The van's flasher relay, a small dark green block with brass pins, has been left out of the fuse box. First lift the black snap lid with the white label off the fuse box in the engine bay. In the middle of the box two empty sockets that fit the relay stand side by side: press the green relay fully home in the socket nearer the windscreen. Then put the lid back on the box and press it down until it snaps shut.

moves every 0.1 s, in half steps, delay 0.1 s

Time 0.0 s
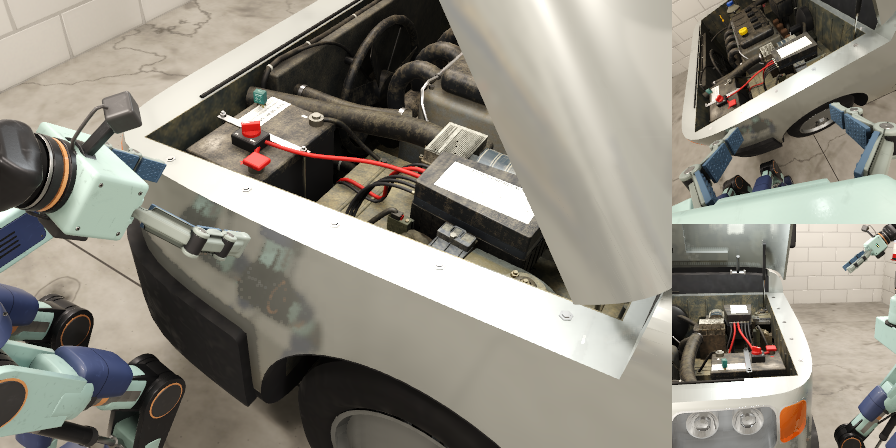C543 R459616385552566554568506427138e378524408

hold
R508502510500504500500
R522506526500510500500
R539512547498516501500
R554516562498522501500
R563518573498528501500
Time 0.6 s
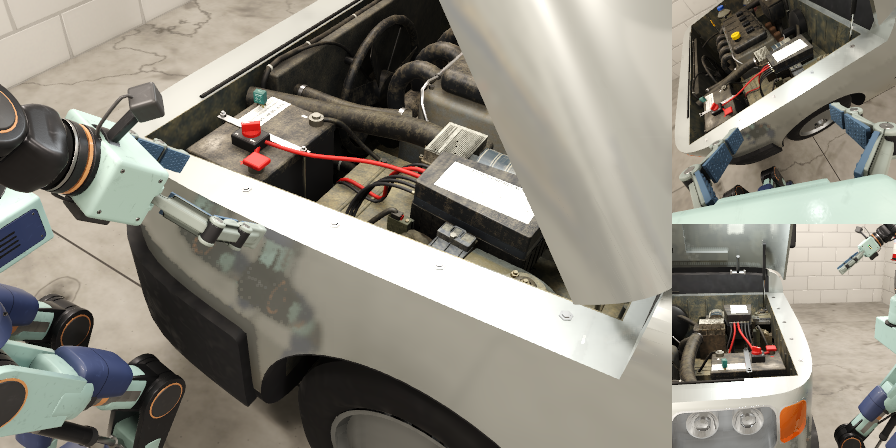C543 R465618392556567549561506421138e377523411

R567520578498530501500
R571520581498530501500
R571522581499530503500
R568520580498530501500
R568520580498530501500
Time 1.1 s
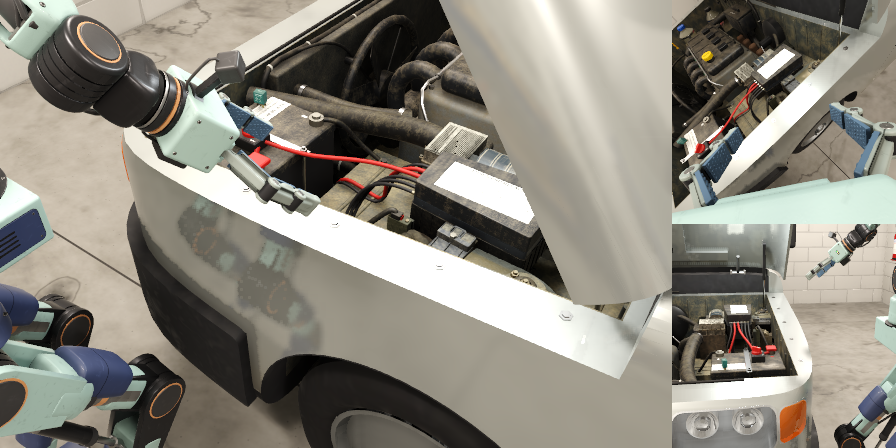C543 R484624413566568531538506407138e375521420

R564520575498530501500
R560516570500526500500
R552514563500522500500
R538510545500518500500
R527508532500512500500
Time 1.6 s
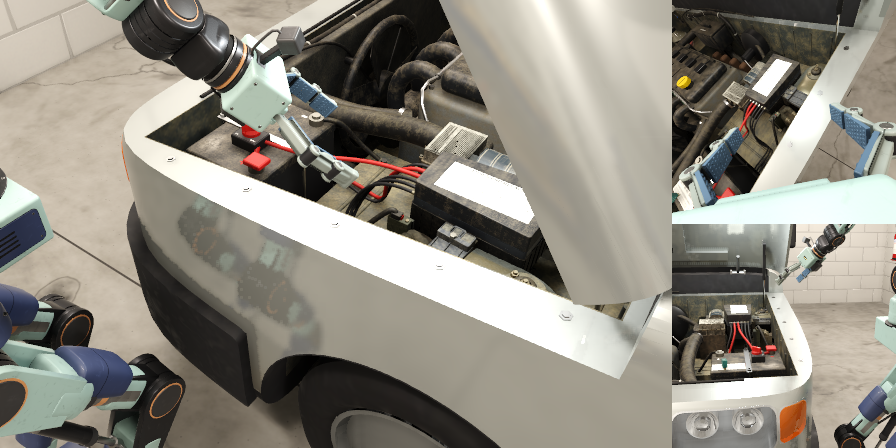C543 R500629431571569514514505401138e383522422

R521506524500508500500
R521508524500508500500
R521506524497510499500
R520504526497510499500
R524506531500510500500
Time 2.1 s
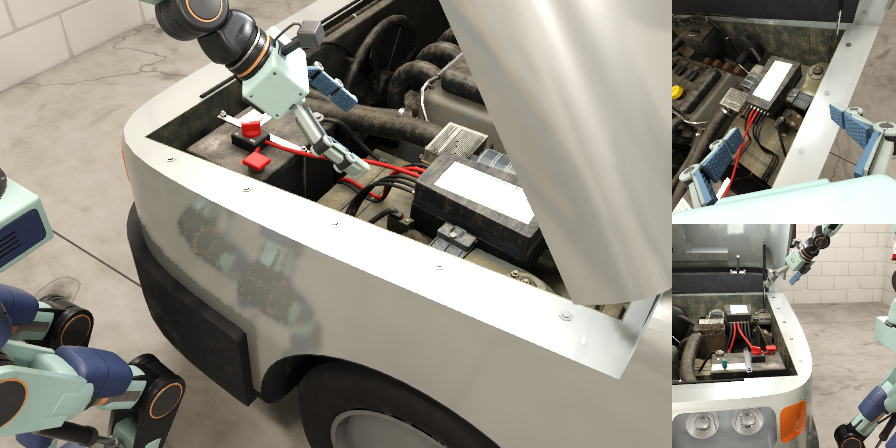C543 R505631438571570507505504400138e389524430

R529508533500512500500
R532508530498514501500
R531508539498512501500
R533510538500514500500
R549516551498520501500
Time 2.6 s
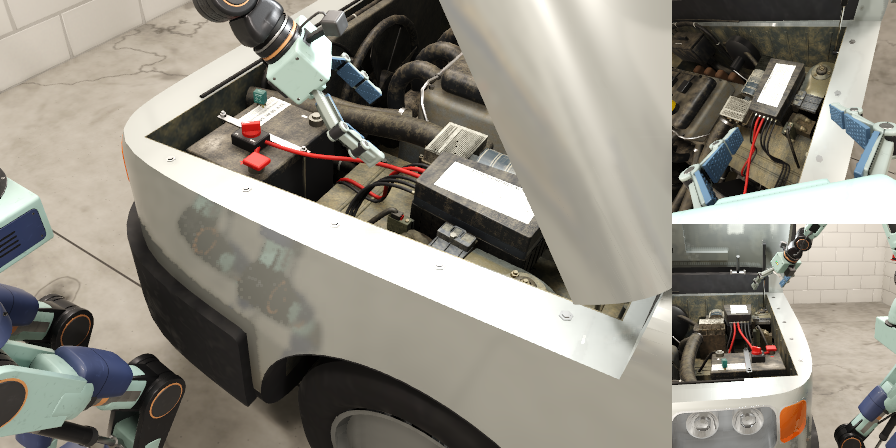C543 R514633447571570498494504400138e395528446

R567522567498528501500
R579530564497534499500e557574600
R585536547497536499500e572582574
R592542522498536501500e589586541
R591548501498536501500e600588510
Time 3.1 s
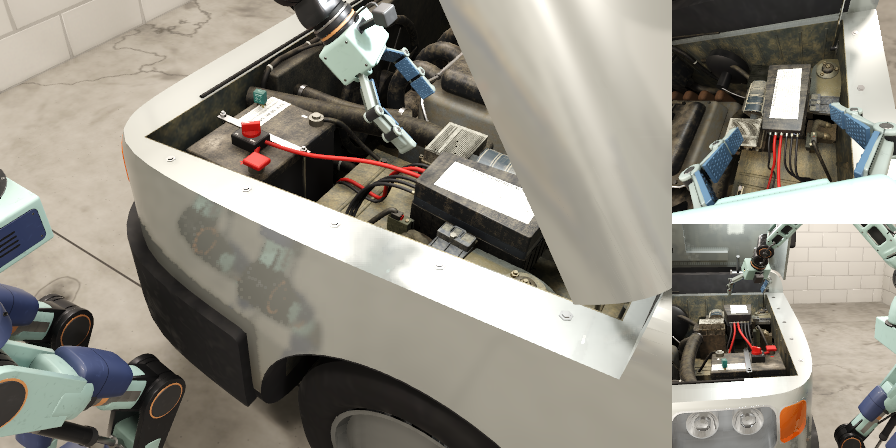C543 R533640461567571477466502406138e409544469

R584548478498532501500e598584485
R572542465498526501500e585576471
R551530468500518500500e563556469
R535520475501512497500e541538474
R516508487501506497500e518516486
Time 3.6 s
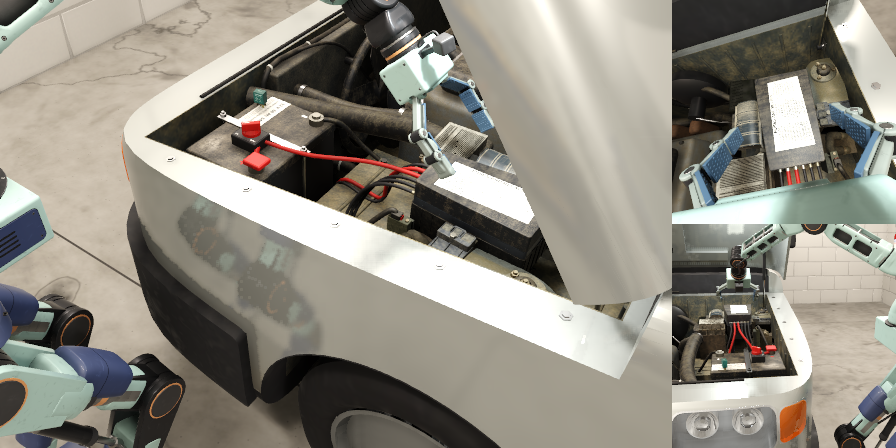C543 R552651456557571460443499418138e432565466

hold
hold
hold
R510516492
R518532481500502500500
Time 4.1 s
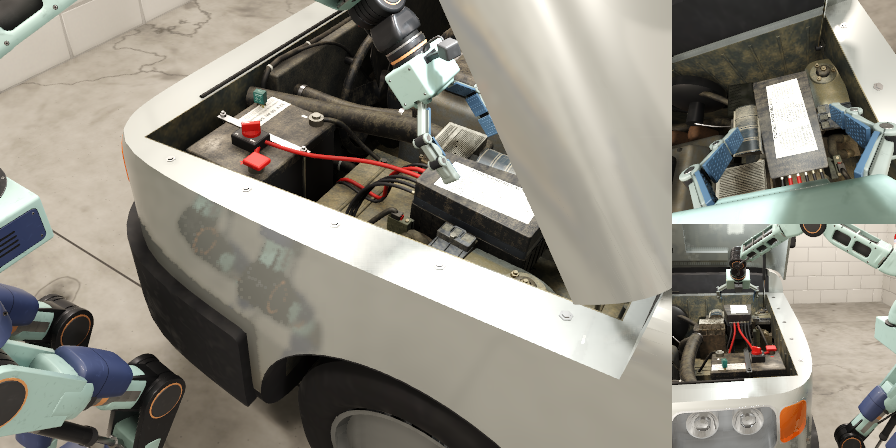C543 R553652455557571459442500419138e435567464

R523546477e527536482
R520546481e525534483
R515538485e518528490
R510530492499500498500e512522497
R505516496e507514501
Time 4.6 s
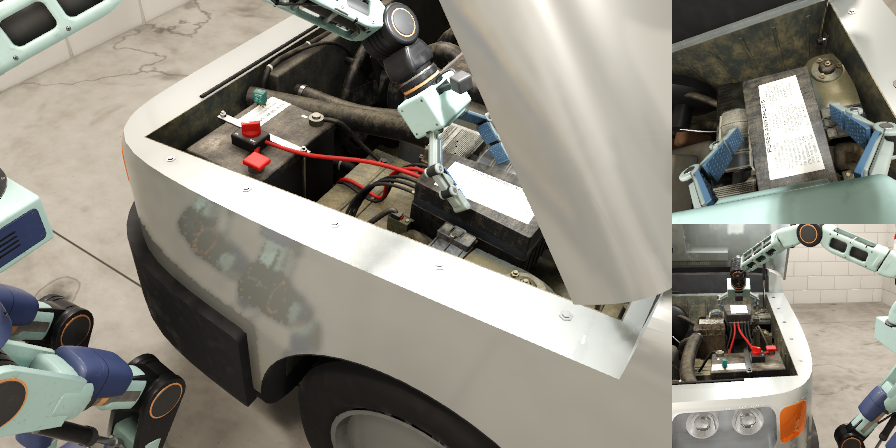C543 R558662450557571458441500419138e441576461

R502506499
hold
hold
R500500500500500500467
hold
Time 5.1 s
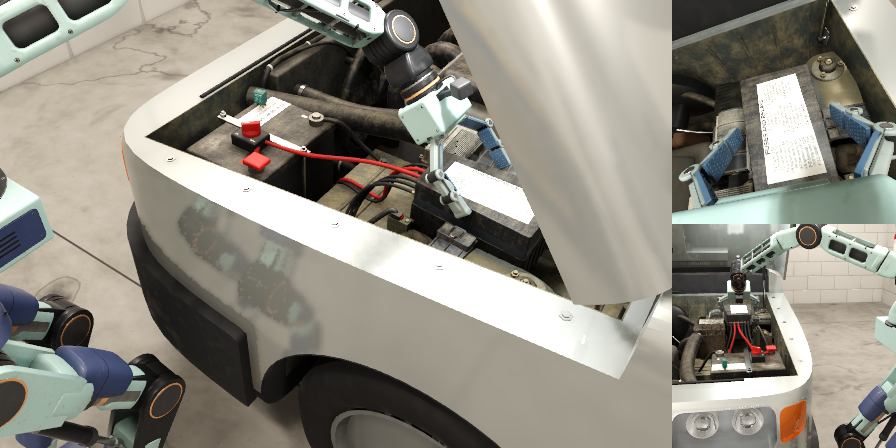C543 R559664449557570458441500419138e441577461

hold
hold
hold
hold
hold
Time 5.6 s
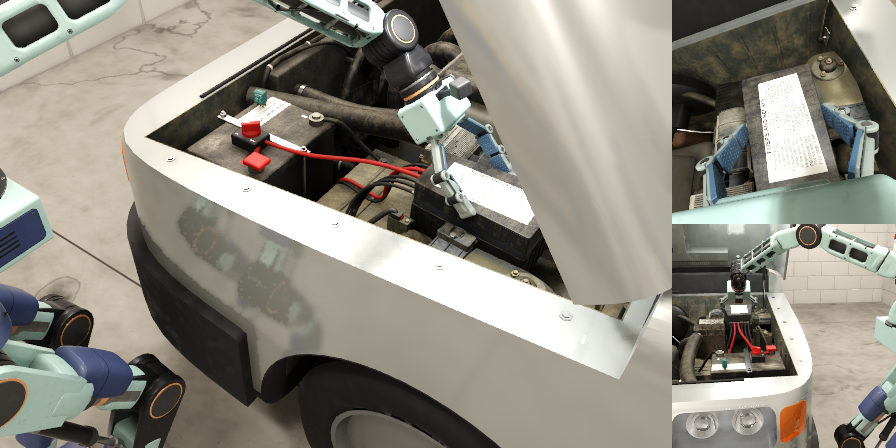C543 R559664450557570458441500419120e441577461

R501500497
hold
hold
R501482497
R501466497
R500454494
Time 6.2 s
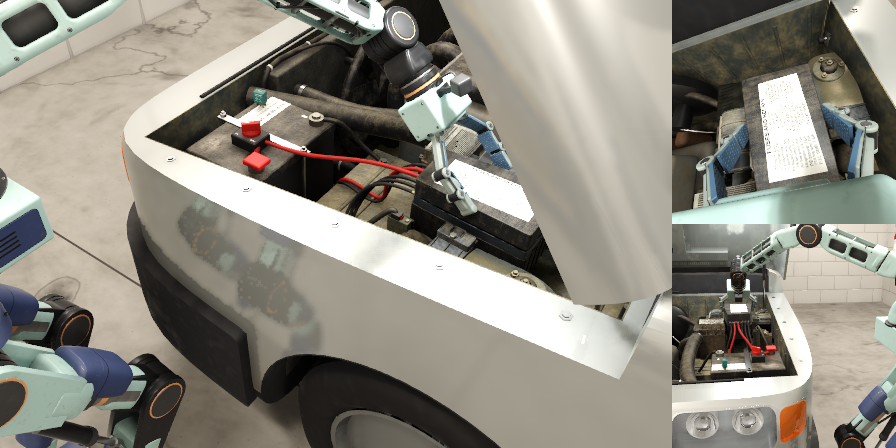C543 R559661450557570458441500419119e441576461

R497452499
R486446488499500498500
R470450469498500496500
R449466445498500496500
R432488431497502497500
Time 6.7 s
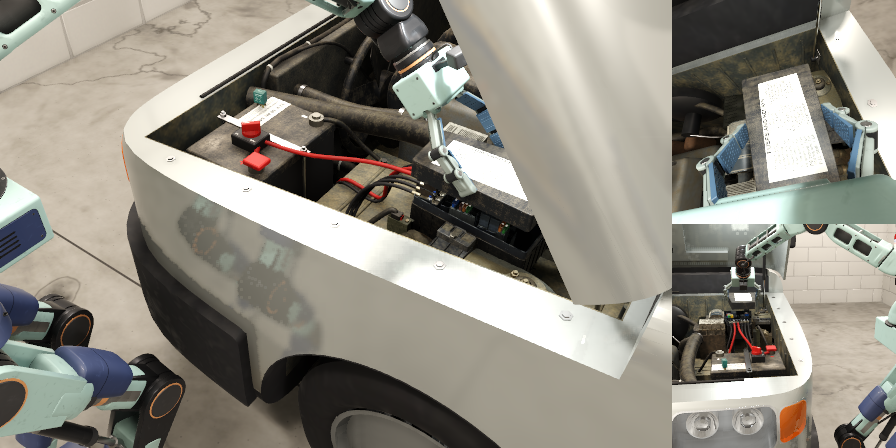C543 R554649445559569458441501419119e436566459

R426498422497502497500
R424500423497502497500
R423500420497502497500e451460518
R427502424497502497500
R435512432497502497500
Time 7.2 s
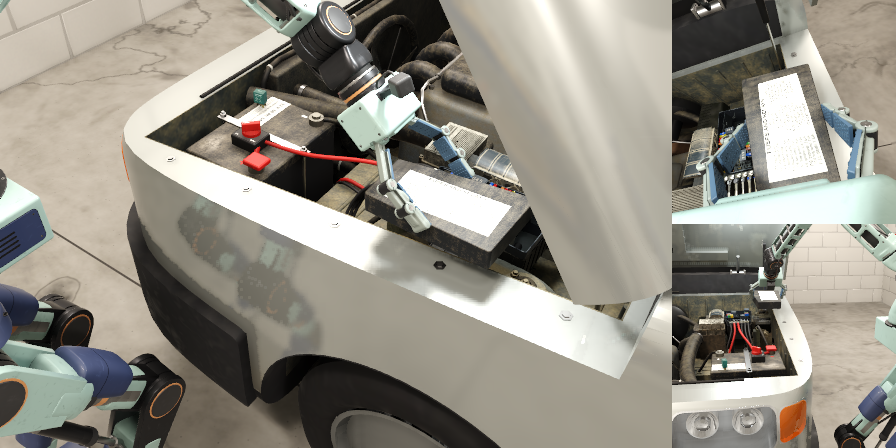C543 R534648424561566456441502419119e423550460

R447526442
R468532466
R486532488
R497520499
hold
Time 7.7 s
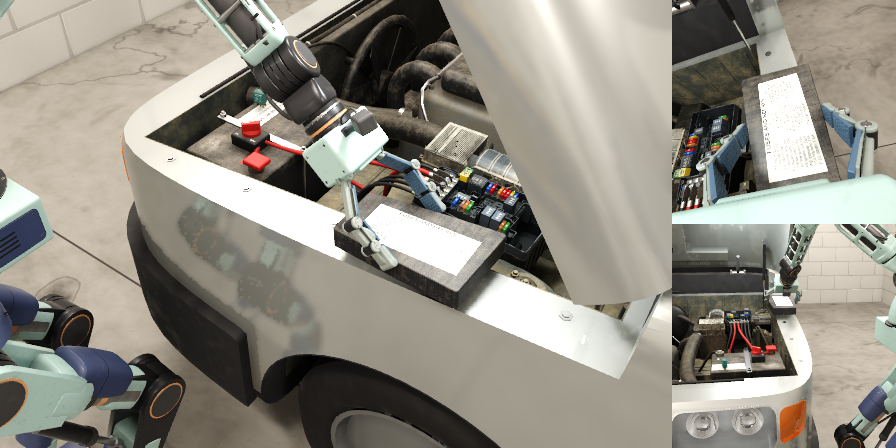C543 R524655414561565455440501420119e418553471

hold
hold
R500500500
R500504500499500498500
R498510501
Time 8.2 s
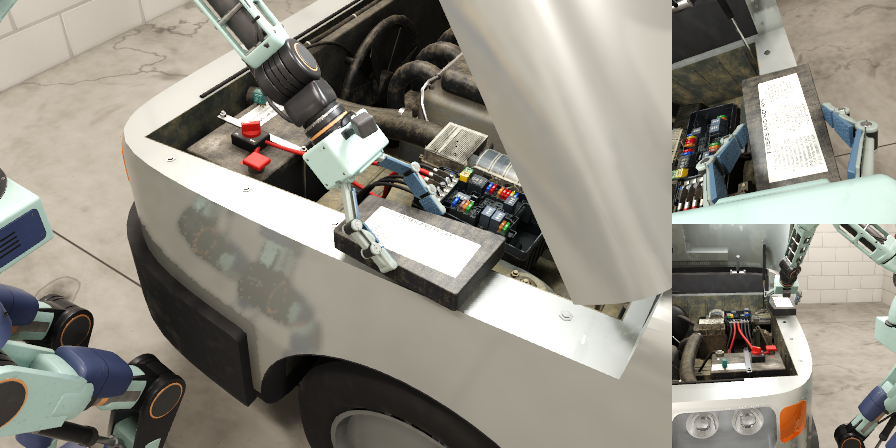C543 R524655414561565455440501420119e419554472

R499512503
R497512499
R498512501
R498510501
R500510500
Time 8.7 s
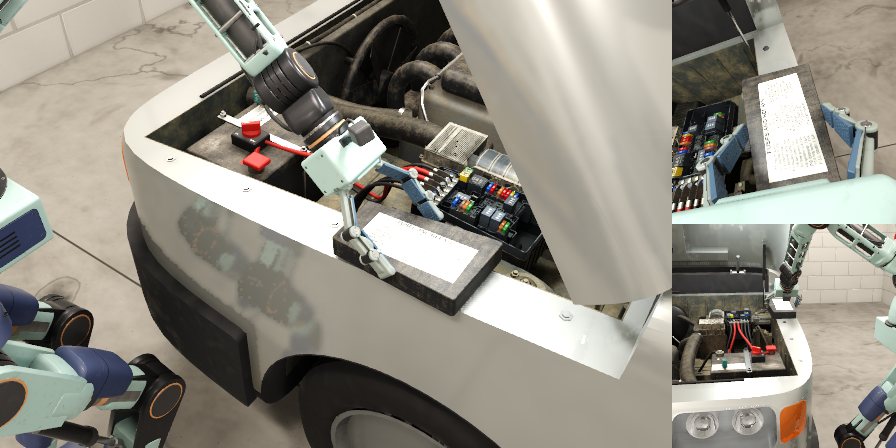C543 R524658414562564455440501420119e419559478

R500514500
R500500500
hold
hold
hold
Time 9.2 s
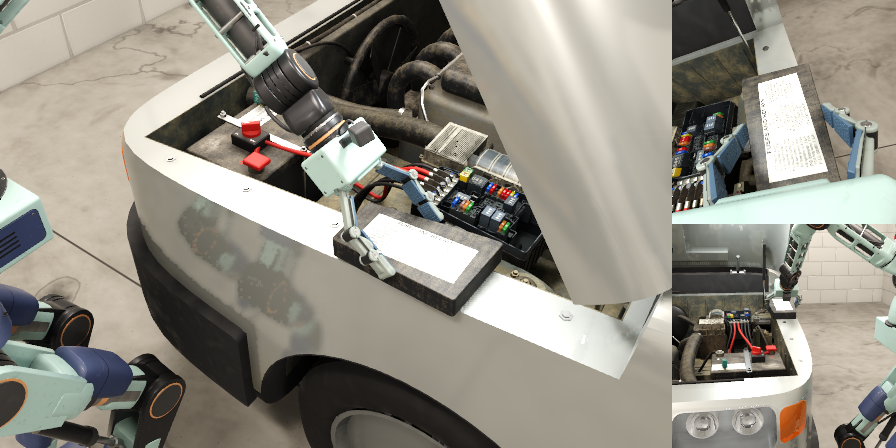C543 R524659414562564454440501420119e419560478

hold
hold
R500500500500498500519
hold
hold
hold
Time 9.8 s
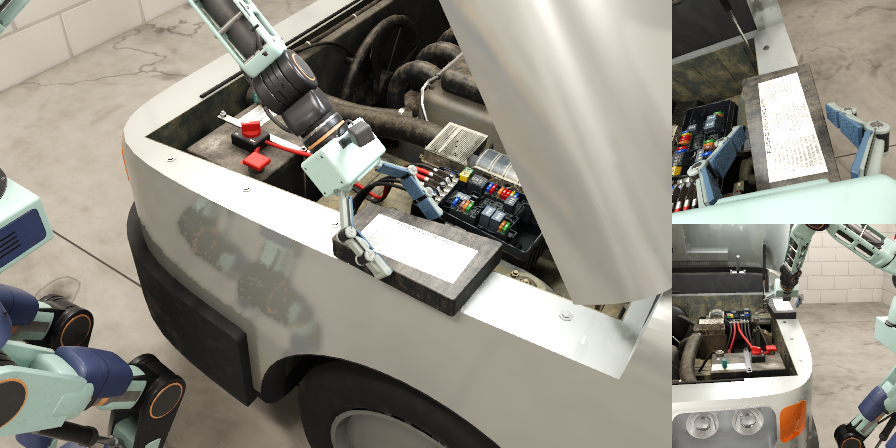C543 R524659414562564455441501419136e419560479

hold
hold
R496490502
R492472506
R482452519
R473440533500496500500
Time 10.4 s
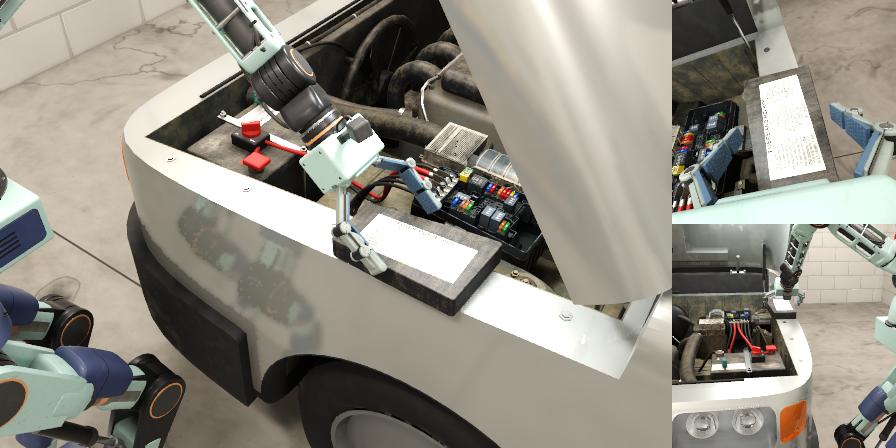C543 R523656414562564455441501419138e417557477

R463450552501484502500
R458474570502472504500
R455492584500466504500
R454496591500464504500
R454496593499464503500
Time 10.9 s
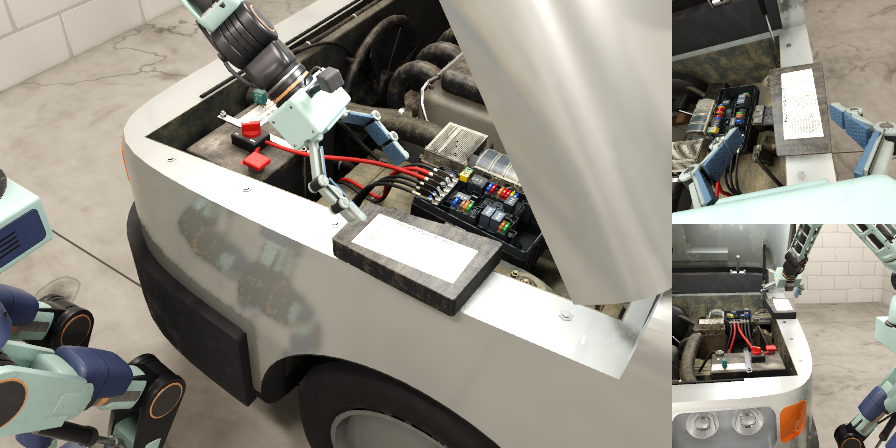C543 R513646430568566467456500410138e400549483

R455498588501466502500
R455500590502464504500
R453500589500464504500
R453502589500464504500
R453502589500464504500
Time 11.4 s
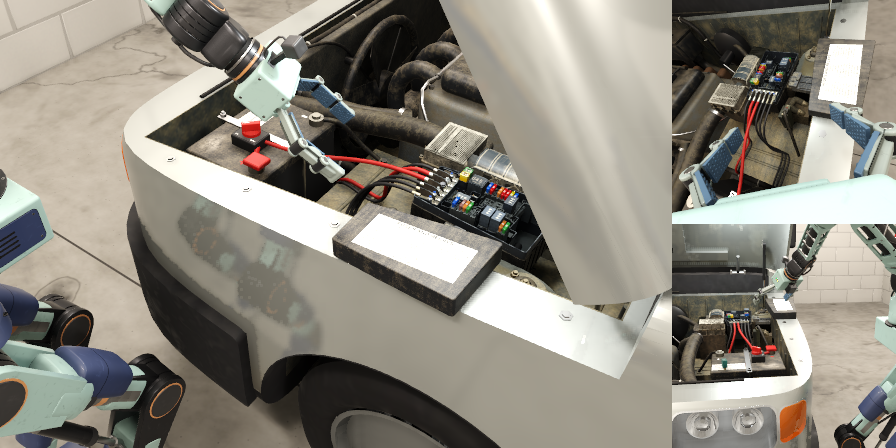C543 R500645455573568492489500401138e381553495

R453502589500464504500
R451504590502464504500
R451506590502464504500e461498501
R453506589501462502500
R454508587500462500500
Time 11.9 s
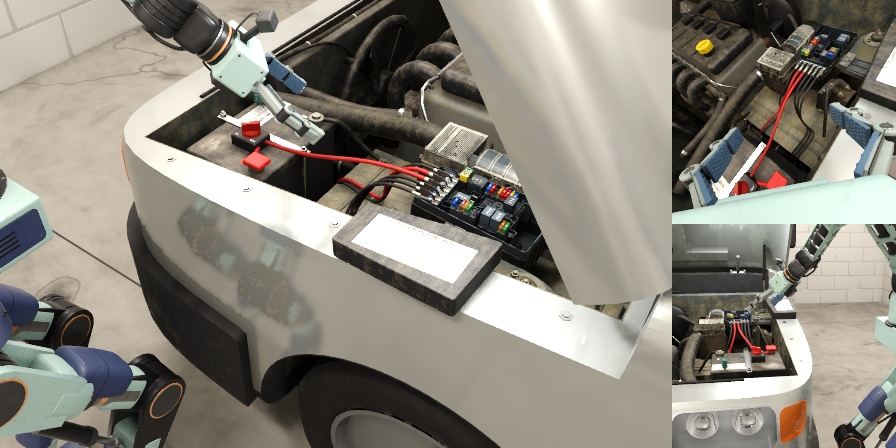C543 R487646480569570516523500403138e368551495

R452508587500464500500
R452508587501464502500e475504502
R450510588501462502500
R450512588500462500500
R450510588502462499500
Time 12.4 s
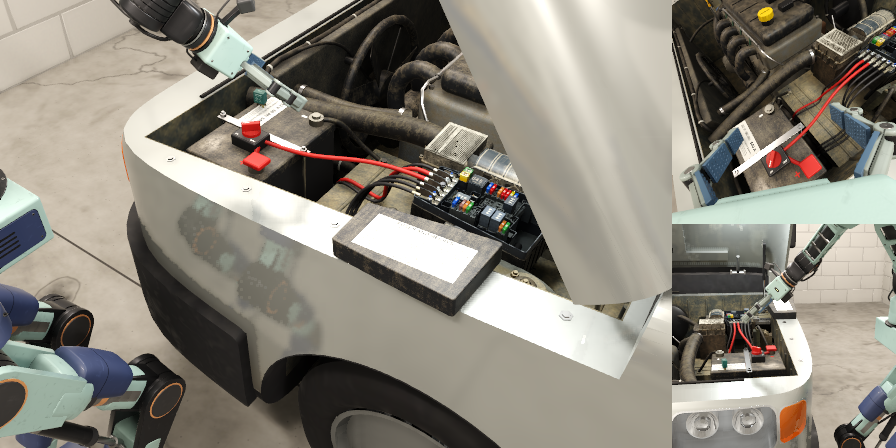C543 R474648503559571538554500416138e360553496

R450510588502464499500e490508506
R451512585501464502500e493512509
R459522578501468502500
R470536563500476500500
R483540546500484500500
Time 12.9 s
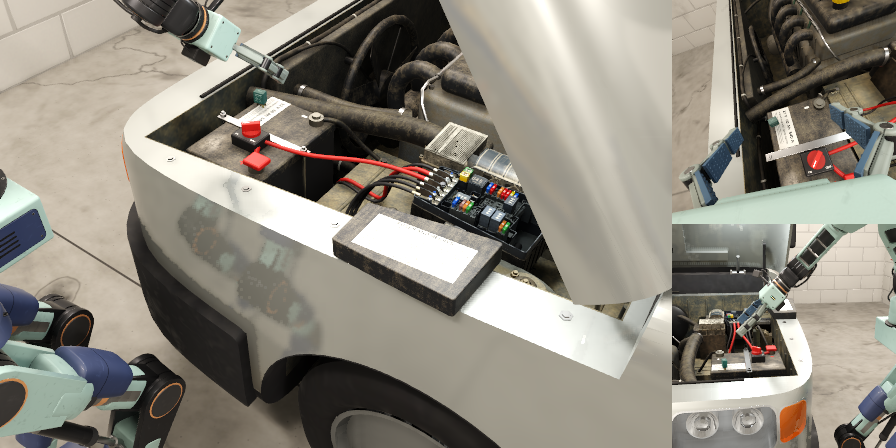C543 R461652526544571556579500439138e357556499

R492538527
R500524511
R501510502
R500502500
hold
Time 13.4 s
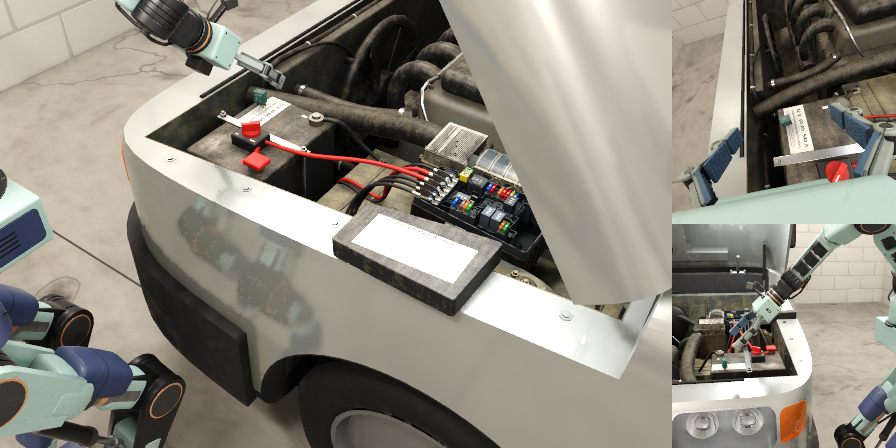C543 R459660534540571559583500444138e359561503

hold
hold
R503506503500496500460
R506512508500492500460
R506516510500492500460
R505514511503490501460e519520514
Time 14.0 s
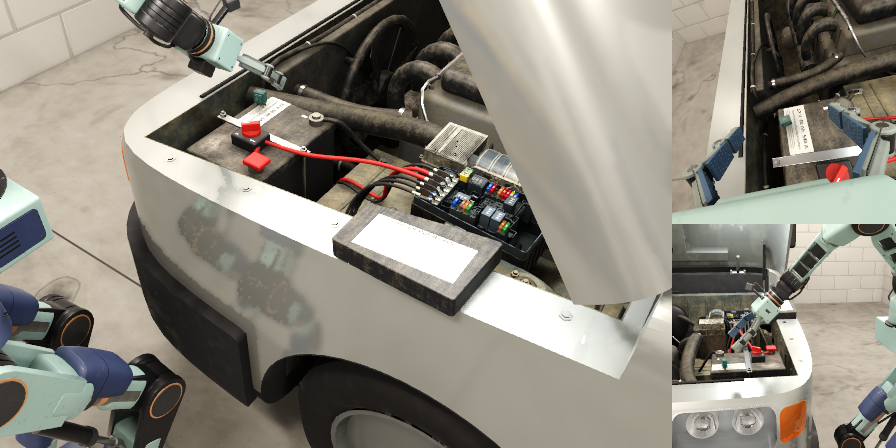C543 R460661534538571560585500447130e361563504

R506514510501490502460
R506516510500490500460
R505516511500490500460
R504516509500492500466
R505516507500494500500
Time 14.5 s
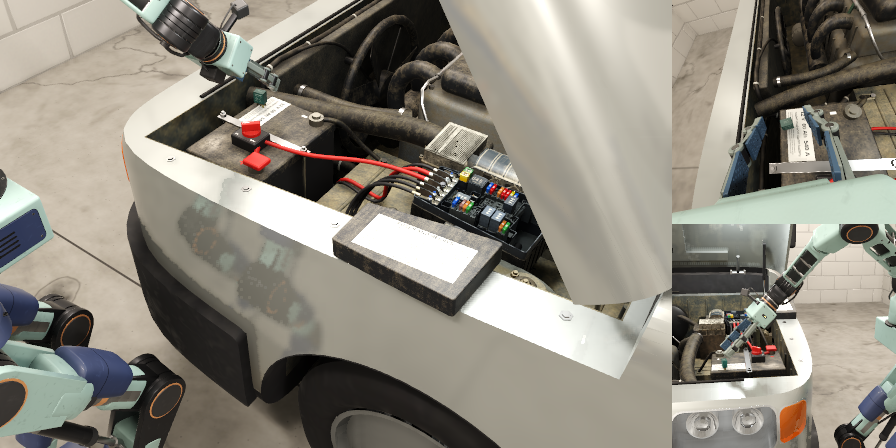C543 R461665537532571563589500455060e367567507

R502516504
R502518504
R501516502
R500510500
hold
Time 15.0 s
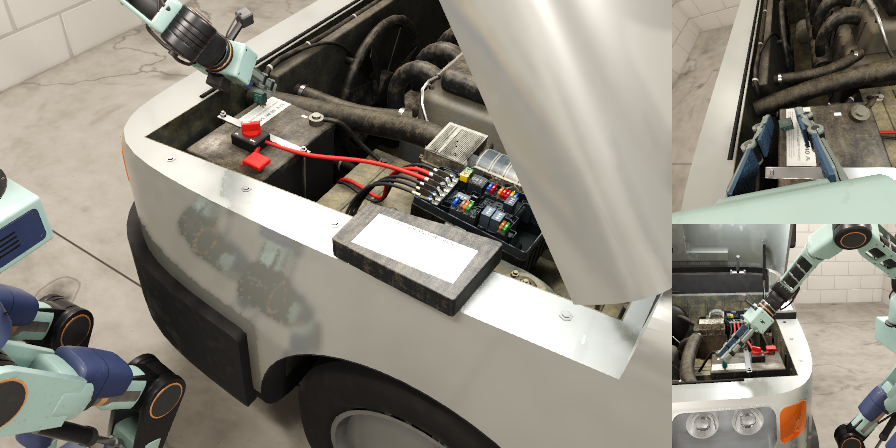C543 R462670539530571564590500457041e369571508

hold
hold
R500500500500500500472
hold
hold
hold
